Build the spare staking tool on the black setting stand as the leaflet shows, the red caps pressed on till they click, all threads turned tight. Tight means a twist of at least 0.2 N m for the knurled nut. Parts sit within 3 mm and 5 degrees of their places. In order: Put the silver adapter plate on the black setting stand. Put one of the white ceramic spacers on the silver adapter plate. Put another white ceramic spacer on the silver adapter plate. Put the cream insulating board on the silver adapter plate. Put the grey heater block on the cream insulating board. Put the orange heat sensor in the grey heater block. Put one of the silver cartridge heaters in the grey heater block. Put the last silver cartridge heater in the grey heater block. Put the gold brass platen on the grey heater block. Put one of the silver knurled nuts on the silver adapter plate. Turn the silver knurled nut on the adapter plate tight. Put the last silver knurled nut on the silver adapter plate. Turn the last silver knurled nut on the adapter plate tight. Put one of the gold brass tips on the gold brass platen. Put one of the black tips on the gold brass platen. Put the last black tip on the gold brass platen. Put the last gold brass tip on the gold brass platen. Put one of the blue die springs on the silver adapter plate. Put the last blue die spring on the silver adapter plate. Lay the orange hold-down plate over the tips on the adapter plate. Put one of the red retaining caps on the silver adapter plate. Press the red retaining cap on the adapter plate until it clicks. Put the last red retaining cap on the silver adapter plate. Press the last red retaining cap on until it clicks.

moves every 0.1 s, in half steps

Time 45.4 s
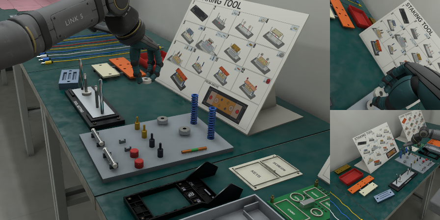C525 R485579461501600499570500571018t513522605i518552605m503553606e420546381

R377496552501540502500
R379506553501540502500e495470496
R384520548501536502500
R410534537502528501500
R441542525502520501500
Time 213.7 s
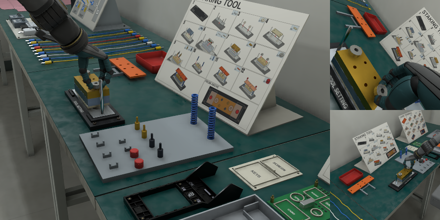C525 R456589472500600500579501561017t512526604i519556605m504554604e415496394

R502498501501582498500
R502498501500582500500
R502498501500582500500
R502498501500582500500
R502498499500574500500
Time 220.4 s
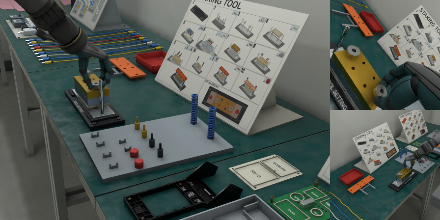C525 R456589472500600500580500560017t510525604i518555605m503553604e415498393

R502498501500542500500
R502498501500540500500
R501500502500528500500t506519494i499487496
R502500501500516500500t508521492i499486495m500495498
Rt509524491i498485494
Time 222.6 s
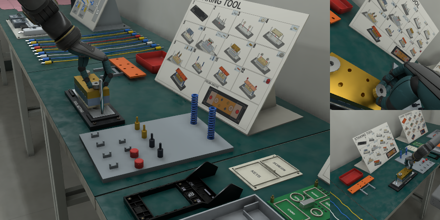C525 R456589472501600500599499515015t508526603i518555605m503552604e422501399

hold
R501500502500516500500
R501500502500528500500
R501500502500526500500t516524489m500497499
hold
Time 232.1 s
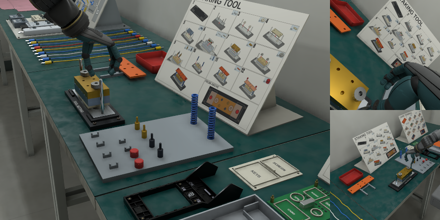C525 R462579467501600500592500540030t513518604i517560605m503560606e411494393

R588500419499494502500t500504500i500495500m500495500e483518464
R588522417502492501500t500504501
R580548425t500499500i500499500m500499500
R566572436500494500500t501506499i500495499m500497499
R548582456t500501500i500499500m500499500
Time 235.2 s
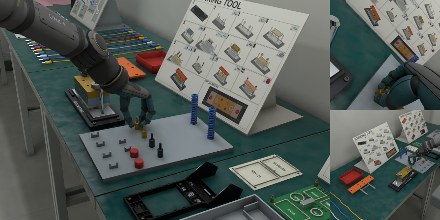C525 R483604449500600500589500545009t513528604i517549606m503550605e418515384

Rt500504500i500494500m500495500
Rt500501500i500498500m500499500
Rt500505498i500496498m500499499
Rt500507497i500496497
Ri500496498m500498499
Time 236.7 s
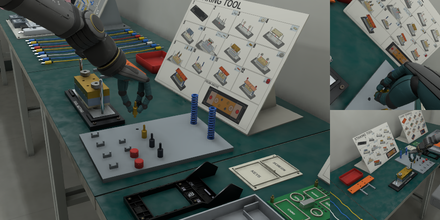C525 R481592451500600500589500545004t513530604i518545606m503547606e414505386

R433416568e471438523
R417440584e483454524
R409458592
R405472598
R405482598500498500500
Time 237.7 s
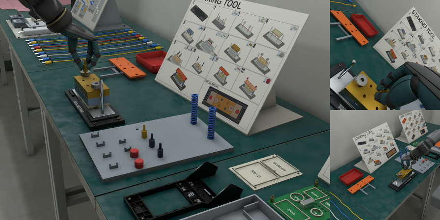C525 R447581485500600500589500545004t513530604i518545606m503547606e419494404

R491520510i499496498m501496498
hold
hold
hold
hold
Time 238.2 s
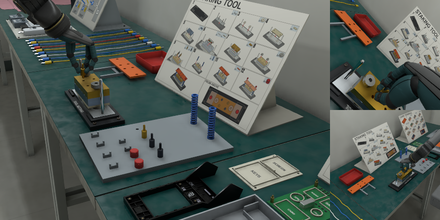C525 R445584486500600500589500546004t513530604i518545605m504547606e421495406

R500504500
R498508499499500498500
R498510501499502496500
R498508499
R500508500
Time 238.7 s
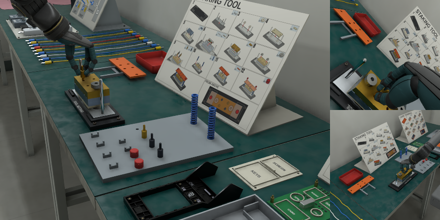C525 R445586486502600500589498545004t513530604i518545605m504547606e422496407

R500506500
R500508500
R500508500
R500512500
R502512501
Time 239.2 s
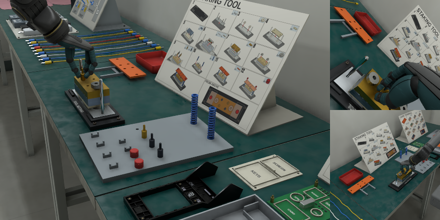C525 R445588486502600500589498545004t513530604i518545605m504547605e423497407

R502510501
hold
R500498500
hold
hold
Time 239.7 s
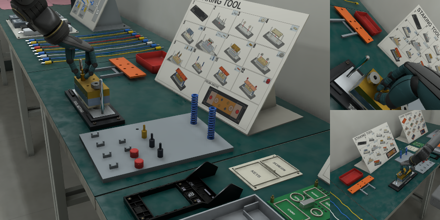C525 R445588487502600500589498545004t514530604i518545605m504547605e423497408

hold
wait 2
R501500498t500505499i500498500m500497499
Rt500501500i500499500m500499500
Rt500499500i500501500m500501500
Rt500498500m500502500
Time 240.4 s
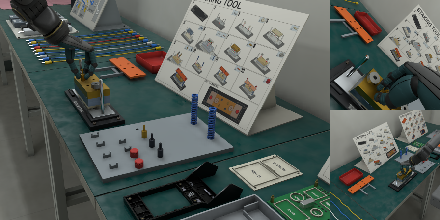C525 R445588486502600500589498545005t514529605i518546606m503548606e423497407

Rt500498500i500502500m500502500
Rt500497500i500503500m500503500
Rt500496500i500508500m500506500
R502500501i500507500
Rt499498500m500503500
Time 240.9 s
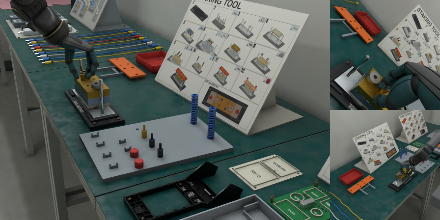C525 R445588486502600500589498545016t513525605i518552605m503554606e423497407

hold
R502492499
R506470493500498500500
R516450480t500499500i500502500m500502500
R537438452499494502500
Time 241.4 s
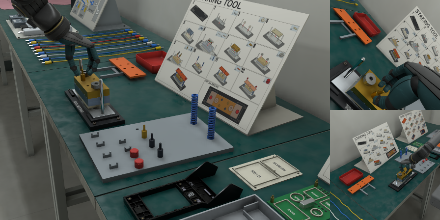C525 R446584485502600500589498545018t513524605i518555605m503555606e420495405

R559444425499490502500
R576462403499486502500t500499500e428490419
R585482393500486500500e440506426
R588500388500486500500e456520435
R590512389500486500500e470528446
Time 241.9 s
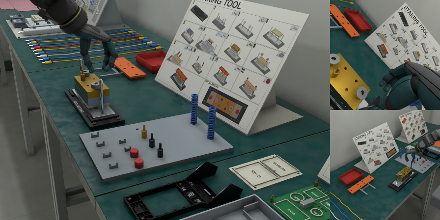C525 R461577467501600499585499553021t512523604i518556605m503556606e407493390

R590522389500484500500e484542447
R590526389500484500500e495560446
R588532388500484500500e502580442
R586538390500486500500e506596443
R582550395500486500500e511604453
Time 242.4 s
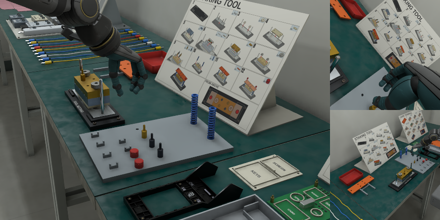C525 R480583444500600500579500562021t512523604i518556605m503556606e405506378

R573560405498488499500e516602467
R553566430498490499500
R534562456
R517540478498496499500
R509520492
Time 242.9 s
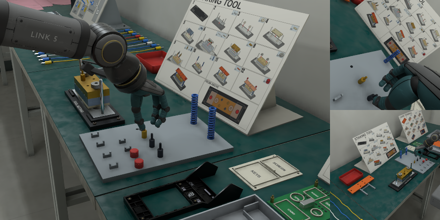C525 R491595429500600500575500567021t512523604i518556605m503556606e408523374

hold
hold
hold
R502516501
R504534501
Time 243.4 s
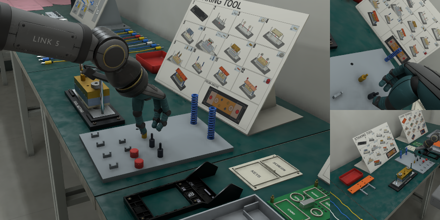C525 R491597429500600500574500567021t512523604i518556605m503556606e409523374

R504546501
R501542502
R499528502
hold
R500504500
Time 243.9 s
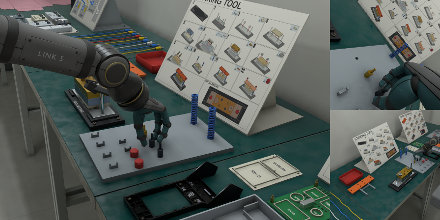C525 R491603429500600500574500567021t512523604i518556605m503556606e411526375

Rt500503500i500497500m500496500
Rt500505500i500495500m500494500
Rt500505500i500494500
Rt500505500i499494500m500494500
Rt500505500i499494500m500494500
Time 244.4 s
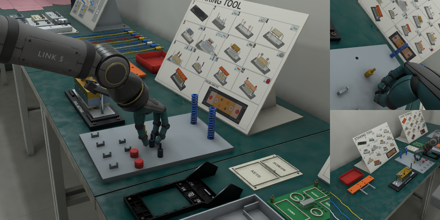C525 R491603429500600500574500567009t513528605i518550606m503550606e411526375

Rt500504500i500494500m500494500
Rt500500499i500495500m500498499
Rt500504498i500497498m500498498
Rt501508498i499496498m500497498
Rt501508498i500498498
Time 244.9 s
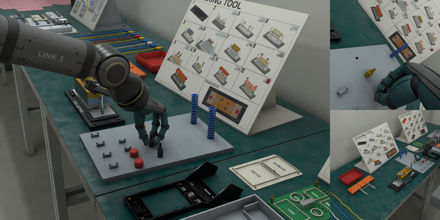C525 R491603429500600499574500567005t513530604i518546605m503547605e411526375

R500500500t500505499i500499499m500498499
Ri500498499
hold
hold
R499476502
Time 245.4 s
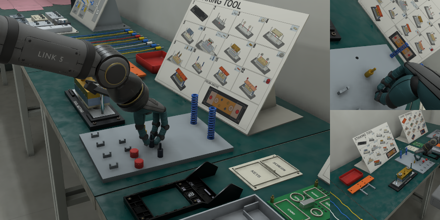C525 R491603429500600500574500567005t513530604i518547605m503548606e411526375

R496448507e490480497
R483418522
R467402541502500501500
R447406562
R432420583t500505498i500497499m501497499e477420516
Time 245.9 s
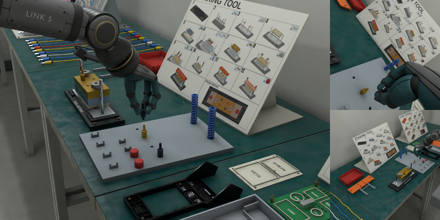C525 R485586436500600500574500567005t513530604i518547605m503548606e407516375

R421438594e482420526
R415450600t500506498i499496499e486420533
R412456602i499496499e488420542
R412462604e490422549
R411468606m500496498e494426558
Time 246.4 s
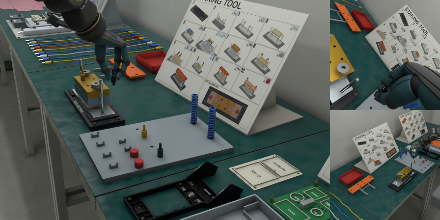C525 R467576457500600500574500567004t513530604i518547605m504548606e403499382

R411480606501500502500e500432565
R414504602e512444572
R421528594e530466569
R443550567
R466558540
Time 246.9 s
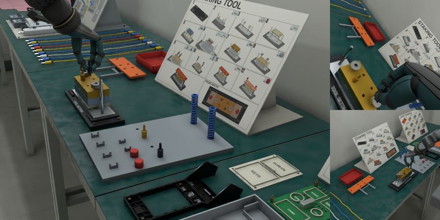C525 R451580476500600500574500567004t513530604i518547605m503547605e407488396

R484544518
R496524507
hold
hold
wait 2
R499504498
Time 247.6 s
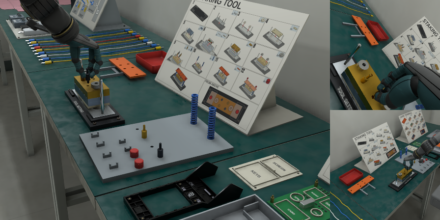C525 R450584478500600500574500567004t513530604i518547605m503547605e412492397

R497508497
R497508497498500499500
R498508499
R500506500
R500506500
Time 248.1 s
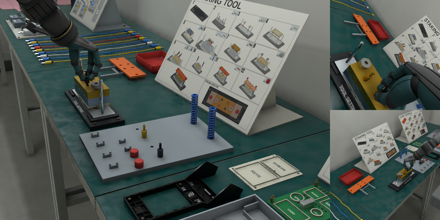C525 R449586477500600500574500567004t513530604i518547605m503547605e413493397

R502508501
R502510501
R502512501t499506499
R500512500
R500508500
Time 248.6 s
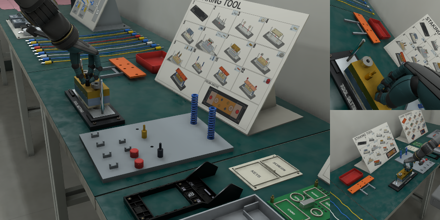C525 R450588477500600500574500567004t513530605i517546605m503547605e415495396

hold
R500500500
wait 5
Rt500504498i500498499m500498499
Rt500501500i500499500m500499500
Rt500499500i500501500m500501500
Rt500499500i500502500m500501500
Rt500498500i500502500m500502500
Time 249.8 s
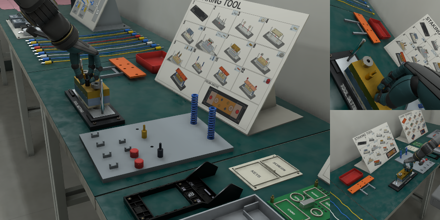C525 R449588477500600500574500567007t512529605i518548605m503549606e415495396

Rt500497500i500503500m500503500
Rt500495500i500506500m500506500
hold
Rt500498500
Rm500501500
R502494499
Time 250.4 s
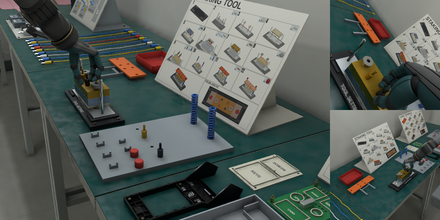C525 R449588477500600500574500567018t512524605i518554605m503555606e415495396

R506472495
R513450485500498500500t500498500i500502500m500501500
R530436461500494500500e427442500
R552438434500488500500e429468471
R574460411502486499500e457524431
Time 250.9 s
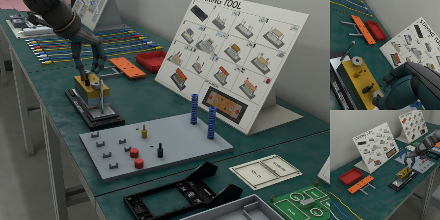C525 R454579472500600499573501569021t512522605i518556605m503556606e405487396

R586486398502482499500e485578402
R588514390500482500500e501612396
R588530390500480500500
R585540391500480500500
R585544393500480500500
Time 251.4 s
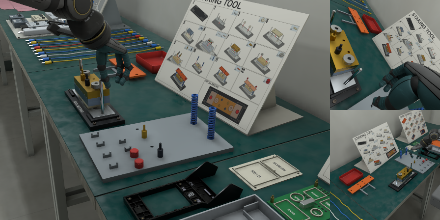C525 R472580450500600501563500577021t512522605i518556605m503556606e404508377

R583548393498480499500
R583548393498480499500e516604480
R582548395498482499500
R579548398498482499500
R568544416499486498500
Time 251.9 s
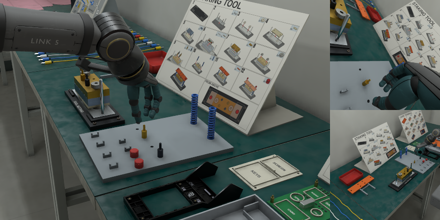C525 R490590427499600501552500585021t512522605i518556605m503556606e408529373

R551538438499488498500
R529524465
R513512483
hold
hold
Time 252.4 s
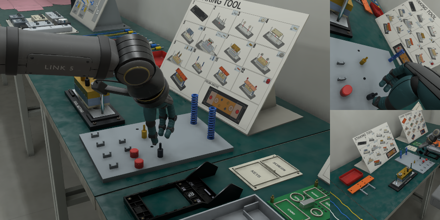C525 R496595419500600500547500588021t512522605i518556605m503556606e412535375

hold
R501518502
R501536502499500502500
R499546502
R499542502
R500528500e501518502
